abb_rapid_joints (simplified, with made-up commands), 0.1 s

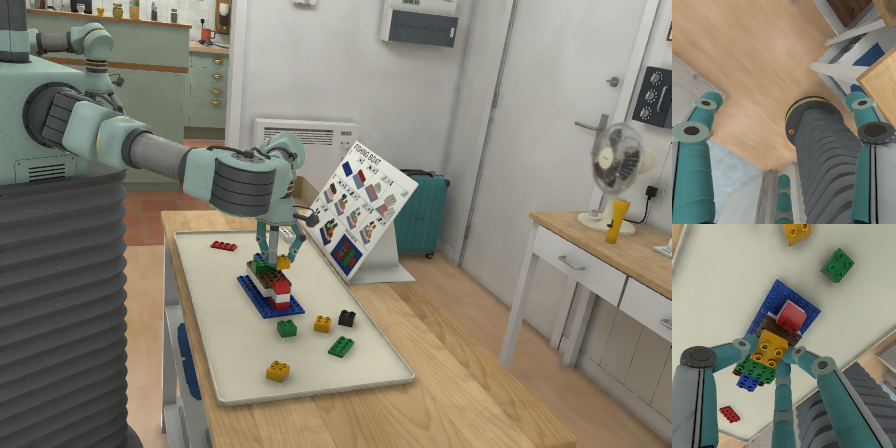R joints 68 80 -73 119 -130 107 25, 366 -421 111, 0 -1 -100, -94 34 0, 17, tips 0 -40 146, 5 2 147, -5 2 147. L joints 105 72 -94 109 -124 122 -49, 416 407 230, 0 0 -100, 71 -71 0, 142, tips 0 82 147, 71 -41 147, -71 -41 147. Torso joints 362. Base. Camera -472 -1247 648, 73 58 -35, 65 -75 12
T_ROB_R: MoveAbsJ [68.3,79.9,-72.9,119.4,-129.7,107.1,24.5], v10, fine, tool0;
T_ROB_R: g_MoveTo 17.5;
T_ROB_R: Set_thumb [0.0,-39.8,146.0];
T_ROB_R: Set_index [4.8,1.7,147.0];
T_ROB_R: Set_middle [-5.0,1.7,147.0];
T_ROB_L: MoveAbsJ [105.1,71.7,-93.5,109.3,-123.8,121.9,-49.1], v10, fine, tool0;
T_ROB_L: g_MoveTo 142.1;
T_ROB_L: Set_thumb [0.0,82.0,146.6];
T_ROB_L: Set_index [71.1,-41.0,146.5];
T_ROB_L: Set_middle [-71.1,-41.0,146.5];
Set_torso [362.5];
Set_base [0.0,0.0,0.0];

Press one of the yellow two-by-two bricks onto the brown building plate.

T_ROB_R: MoveAbsJ [66.7,81.0,-72.9,120.7,-129.5,105.7,28.5], v80, fine, tool0;
T_ROB_R: g_MoveTo 34.8;
T_ROB_R: Set_thumb [0.0,-15.2,137.7];
T_ROB_R: Set_index [-26.1,-15.0,119.8];
T_ROB_R: Set_middle [26.0,-15.0,119.8];
